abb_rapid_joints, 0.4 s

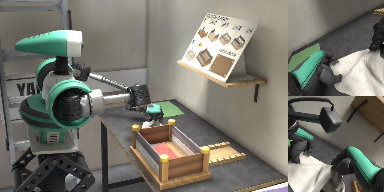R joints 100 2 -118 86 -153 69 -63, 586 110 883, 42 10 -90, 91 -5 42, 0, tips 14 39 125, 24 47 125, 7 49 126, -10 43 56, -22 42 51. L joints 83 54 -96 86 64 -34 50, 613 231 817, 1 -24 -97, -100 0 -1, 40, tips 15 -19 124, 24 -74 125, 6 -74 125, -10 -40 66, -21 -39 60. Torso joints 243. Base. Camera -191 -1497 1660, 37 87 -34, 92 -39 2
T_ROB_R: MoveAbsJ [99.8,1.8,-117.6,85.5,-153.4,68.5,-62.7], vmax, fine, tool0;
T_ROB_R: g_MoveTo 0.0;
T_ROB_R: Set_thumb [13.9,39.1,124.6];
T_ROB_R: Set_index [24.2,46.6,124.5];
T_ROB_R: Set_middle [6.7,48.9,125.6];
T_ROB_R: Set_ring [-9.8,42.6,55.6];
T_ROB_R: Set_little [-22.0,41.9,50.6];
T_ROB_L: MoveAbsJ [82.7,54.1,-96.4,86.0,64.3,-34.1,49.8], vmax, fine, tool0;
T_ROB_L: g_MoveTo 40.3;
T_ROB_L: Set_thumb [15.2,-18.9,124.1];
T_ROB_L: Set_index [23.6,-74.2,125.3];
T_ROB_L: Set_middle [6.4,-74.3,125.3];
T_ROB_L: Set_ring [-9.6,-40.2,66.3];
T_ROB_L: Set_little [-21.5,-39.2,59.7];
Set_torso [243.2];
Set_base [0.0,0.0,0.0];

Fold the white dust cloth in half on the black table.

T_ROB_R: MoveAbsJ [99.1,1.5,-118.1,83.8,-154.2,67.3,-62.4], vmax, fine, tool0;
T_ROB_R: Set_thumb [20.3,79.1,101.3];
T_ROB_R: Set_index [16.1,28.5,114.2];
T_ROB_R: Set_middle [3.0,28.3,112.2];
T_ROB_R: Set_ring [-10.7,42.3,55.9];
T_ROB_R: Set_little [-21.7,42.0,50.5];
T_ROB_L: MoveAbsJ [82.5,53.6,-96.6,85.2,65.2,-34.0,49.1], vmax, fine, tool0;
T_ROB_L: g_MoveTo 43.9;
T_ROB_L: Set_thumb [15.2,-18.8,124.1];
T_ROB_L: Set_index [23.8,-74.1,125.5];
T_ROB_L: Set_middle [6.3,-80.8,127.6];
T_ROB_L: Set_ring [-9.6,-39.5,66.4];
T_ROB_L: Set_little [-21.2,-38.4,59.7];
Set_base [0.0,-0.1,0.0];
